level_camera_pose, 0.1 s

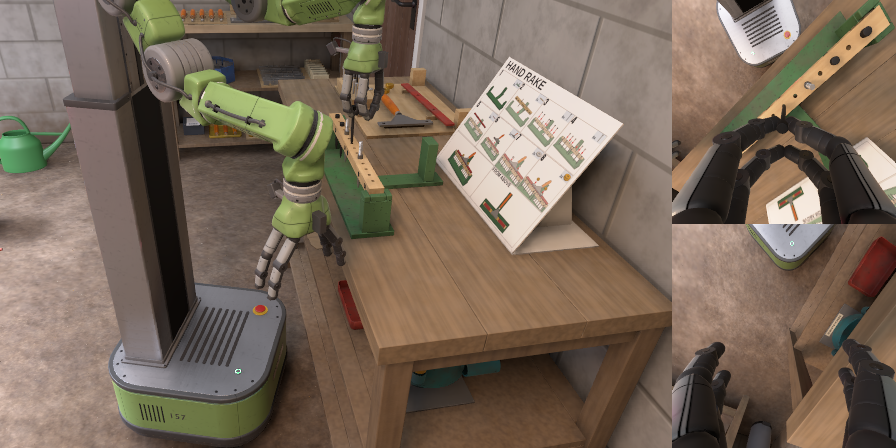R -37 564 737, 0 100 0, 75 0 66, 126, tips 18 -74 147, 18 74 147, -18 74 147, -18 -74 147. L 72 416 1111, 0 100 -2, 54 2 84, 2, tips 19 7 147, 18 -11 147, -18 -5 146, -18 7 146. Base. Camera 1399, 2 54 84, 100 -4 0
R491641434500600500575500566126t500500500i500500500m500500500r500500500 L518604528500600498554502584002t500500500i500500500m500500500r500500500 B500500500

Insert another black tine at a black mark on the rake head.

L518609528500600498554502584000t500495497i500509497m500506497r500494498
